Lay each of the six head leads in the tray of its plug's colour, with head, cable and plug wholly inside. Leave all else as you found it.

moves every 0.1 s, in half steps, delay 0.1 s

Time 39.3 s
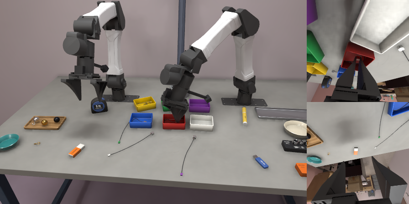C530 R437601434492587451598497479075 L521635442464593501510504401010

L498516502504506503509
hold
hold
L502516502
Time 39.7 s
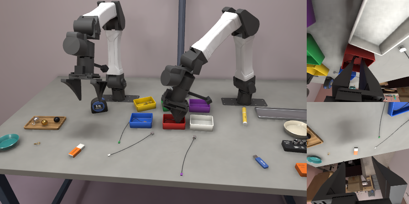C530 R437601434492587451598497479075 L520636442463593501508505400019

hold
hold
hold
hold
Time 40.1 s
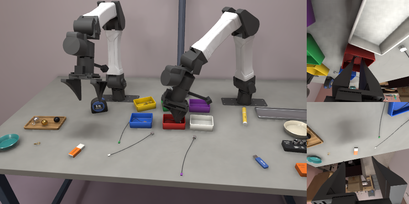C530 R437601434492587451598497479075 L520636442463593502507505400019

hold
hold
hold
hold
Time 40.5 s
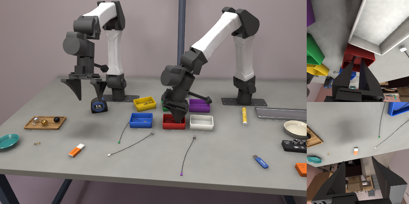C530 R437601434492587451598497479075 L520636442463593502507505400019

L511474506505500497500
L515432507505496495500
L508400499503482496500
L486378485495466503500
